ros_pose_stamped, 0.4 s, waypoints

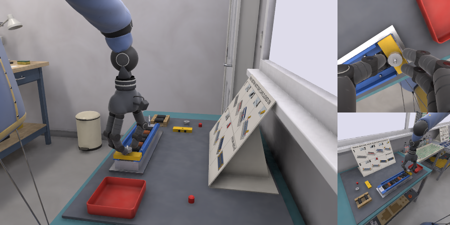R 604 -176 98, 0 1 -100, -74 -67 -1, 28, tips 0 -26 177, 15 25 178, -15 25 178. Base. Camera 665 -941 442, 8 95 -30, 100 -8 1
pose: {position: {x: 0.6037, y: -0.1759, z: 0.0975}, orientation: {x: -0.914, y: 0.406, z: -0.001, w: 0.003}}
gripper: {position: 0.0281}
thumb: {thumb_x: 0.0000, thumb_y: -0.0260, thumb_z: 0.1766}
index: {index_x: 0.0152, index_y: 0.0245, index_z: 0.1781}
middle: {middle_x: -0.0152, middle_y: 0.0246, middle_z: 0.1776}
base: {forward: 0.0000, left: 0.0000, turn_left: 0.000}

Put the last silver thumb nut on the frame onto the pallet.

pose: {position: {x: 0.6035, y: -0.1779, z: 0.0975}, orientation: {x: -0.696, y: 0.718, z: 0.003, w: 0.000}}
gripper: {position: 0.0274}
thumb: {thumb_x: 0.0000, thumb_y: -0.0261, thumb_z: 0.1765}
index: {index_x: 0.0152, index_y: 0.0239, index_z: 0.1779}
middle: {middle_x: -0.0152, middle_y: 0.0247, middle_z: 0.1776}
base: {forward: -0.0002, left: 0.0000, turn_left: 0.000}
